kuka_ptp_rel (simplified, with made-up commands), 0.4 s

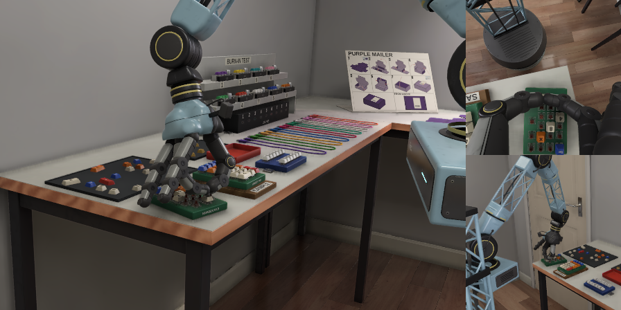R joints 26 36 24 119 -4 47 -58, 532 2 37, -32 21 -93, 52 86 1, 0, tips 0 -11 158, 30 124 157, 0 9 161, -30 124 157. Torso joints 454. Camera 286 900 340, 21 -95 -24, -97 -23 4

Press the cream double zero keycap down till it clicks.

PTP_REL {A1 -0.53, A2 1.08, A3 -0.47, A4 -0.10, A5 -0.59, A6 -0.81, A7 0.51}
SET_thumb({thumb_x 0.0, thumb_y 0.0, thumb_z -0.2})
SET_index({index_x 0.0, index_y -7.4, index_z 6.2})
SET_middle({middle_x 0.0, middle_y -2.2, middle_z -1.2})
SET_ring({ring_x 0.0, ring_y -8.0, ring_z 6.6})
